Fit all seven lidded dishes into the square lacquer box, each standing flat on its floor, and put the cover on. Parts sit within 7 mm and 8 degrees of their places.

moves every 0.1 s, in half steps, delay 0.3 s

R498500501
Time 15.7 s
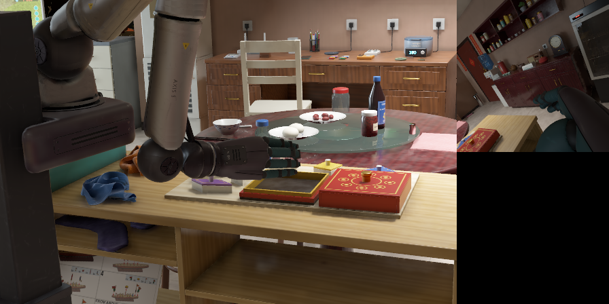C515 R510591573535537586593480470096t515488623i521606624m504606625r487607622l472604602e482495533

hold
Ri501500500r500489501l500498501
Ri502500500m501500500r500458494l502476507
Rm502500500r502437467l506446496
Rm502500500r503452448l507440467
Ri501500500l504464455
Rl501491466
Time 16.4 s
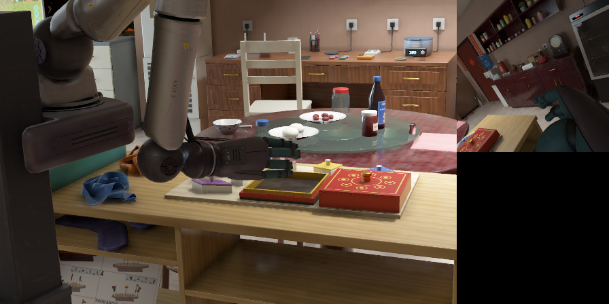C515 R510592573535537586593480470096t515488623i523605624m505606625r487574619l473587608e482495533

Rl500501486
Rr500500495
Rl501501497 B504499500
Rr500500498 B515498500
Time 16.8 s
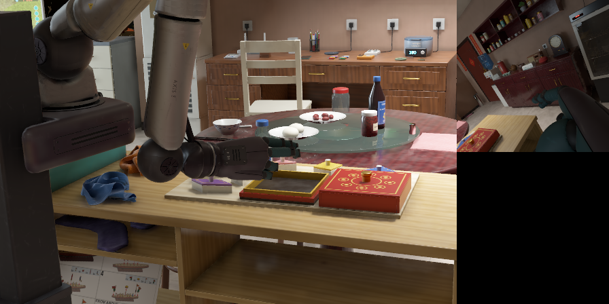C515 R510592573535537586593480470096t515488623i524605624m506606625r490540571l478538563e482496533

Rr500500499 B530496500
B544495501
B554493501
B561492501
